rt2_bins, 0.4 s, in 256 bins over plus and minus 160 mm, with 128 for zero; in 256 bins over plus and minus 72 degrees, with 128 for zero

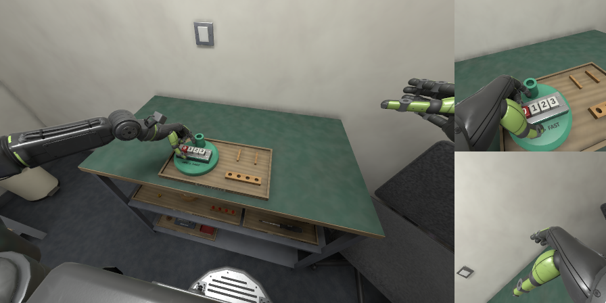R 459 -258 356, 67 72 -19, 73 -68 3, 96, tips 15 -12 123, 21 106 124, 4 106 125, -13 107 122, -28 104 102. L 487 238 80, -2 -50 -87, -100 4 0, 44, tips 14 -4 124, 15 -83 126, 6 -43 74, -10 -40 66, -21 -39 59. Base. Camera 99 16 514, 67 14 -73, 20 -98 0

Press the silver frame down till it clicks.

0 128 128 128 128 128 128 0 128 128 128 128 128 128 128 128 128 128 128 128 128 128 128 128 135 126 128 128 128 154 128 126 128 128 128 128 128 128 128 128 128 128 128 128 128 128 128 128
